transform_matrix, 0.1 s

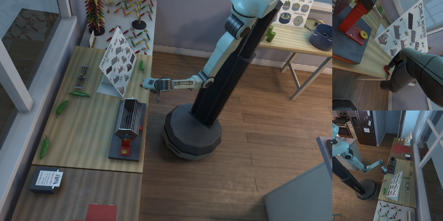R 441 -263 89, -42 -11 -90, 26 -96 0, 26, tips 20 25 149, 20 88 150, 8 52 89, -13 49 79. Base. Camera 1278 371 1352, -51 -29 -81, -66 74 15
matrix: 0.868 0.263 -0.421 0.441 0.237 -0.965 -0.115 -0.263 -0.436 0.000 -0.900 0.089; gripper: 0.026; thumb: 0.020 0.025 0.149; index: 0.020 0.088 0.150; middle: 0.008 0.052 0.089; ring: -0.013 0.049 0.079
base: 0.000 0.000 0.000

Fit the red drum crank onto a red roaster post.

matrix: 0.831 0.229 -0.506 0.424 0.190 -0.973 -0.130 -0.323 -0.523 0.012 -0.853 0.079; index: 0.020 0.089 0.150; middle: 0.008 0.053 0.089
base: 0.000 0.000 -0.001
